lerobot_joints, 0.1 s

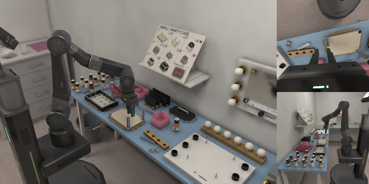R joints 38 16 94 3 65 -31, 346 -294 132, 10 -1 -100, 15 99 1, 27. Torso joints 245. Base. Camera -386 -1127 908, 60 63 -50, 73 -69 0
{"j1.pos": 38.4, "j2.pos": 16.1, "j3.pos": 94.4, "j4.pos": 3.5, "j5.pos": 65.0, "j6.pos": -31.0, "grip.pos": 24, "t1.pos": 245.4, "forward.pos": 0.0, "left.pos": 0.0, "turn_left.pos": 0.0}

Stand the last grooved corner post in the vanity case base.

{"j1.pos": 39.0, "j2.pos": 20.9, "j3.pos": 88.1, "j4.pos": -0.4, "j5.pos": 73.0, "j6.pos": -18.1, "grip.pos": 24, "t1.pos": 245.4, "forward.pos": 0.0, "left.pos": 0.0, "turn_left.pos": 0.0}
